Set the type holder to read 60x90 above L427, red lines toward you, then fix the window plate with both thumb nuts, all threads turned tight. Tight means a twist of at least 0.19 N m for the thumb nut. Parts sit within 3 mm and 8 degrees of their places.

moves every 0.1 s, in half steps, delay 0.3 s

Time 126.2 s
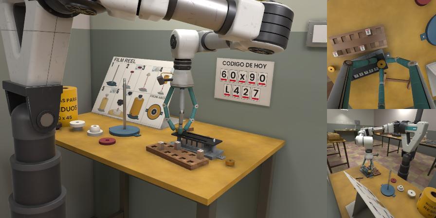C514 R518572502500600500497500600033t500477700i520512699m480511699e556490423

R498496500t500505500i496497500m504498500
R498496500500502500500
R498496500500508500500t500505500i496498500m504498500
R498498500500518500500t500501500i496498500m504497500
R498498500500538500500t500503499i497499499m502499499
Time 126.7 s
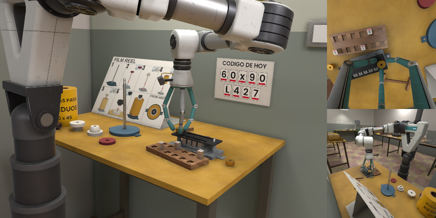C514 R517572502500600500495500600030t500479700i519511699m481511699e556490423

R498498500500562500500t500507497i492496497m507496497e501500496
R498498500500596500500t500509497i489495496m508494497
R498498500500624498500m508493497
R498498500500644498500
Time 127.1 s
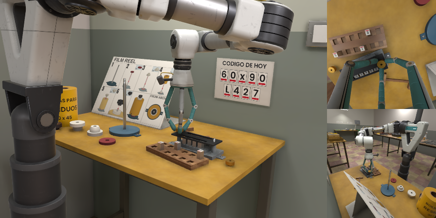C514 R517572502500600500504500600023t500481700i516508700m485509700e556490423

R498496500500652500500t500507498i489497497
R498498500500656500500
R498498499500656500500
R498498499500656500500
